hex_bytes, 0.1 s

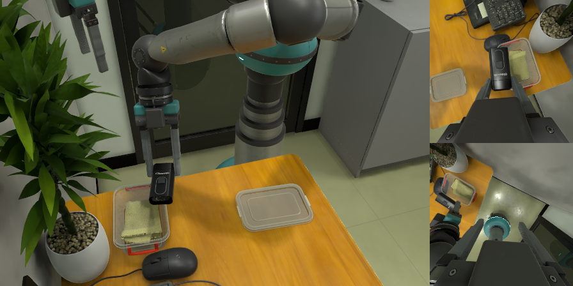R -243 393 691, 4 100 2, -59 1 81, 80. L -101 562 538, 6 91 -41, -100 6 -1, 43. Camera 1440, 0 67 74, 100 0 0

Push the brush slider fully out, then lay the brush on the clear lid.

78F7158718127AD8F500079E71A7E180283F92C96C
